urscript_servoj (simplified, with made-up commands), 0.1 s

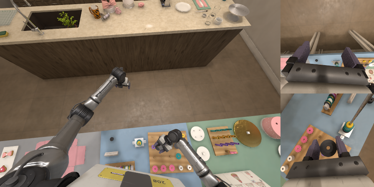R joints -14 32 -36 105 64 -87 72, 126 -140 184, -57 48 -66, 64 77 0, 47. L joints 32 21 -38 79 34 -94 30, 542 202 272, 0 0 -100, 0 -100 0, 94. Torso joints 679. Base. Camera 215 8 1002, 36 5 -93, 15 -99 0
right: servoj([-0.2397, 0.5526, -0.6360, 1.8367, 1.1133, -1.5218, 1.2610])
right: rq_move(126)
left: servoj([0.5573, 0.3586, -0.6578, 1.3731, 0.5953, -1.6469, 0.5167])
left: rq_move(0)
set_torso([0.679])
set_base([0.000, 0.000, 0.0000])

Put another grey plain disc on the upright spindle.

right: servoj([-0.2336, 0.5102, -0.6776, 1.9663, 1.0347, -1.5676, 1.4156])
right: rq_move(136)
set_base([0.000, 0.000, -0.0003])
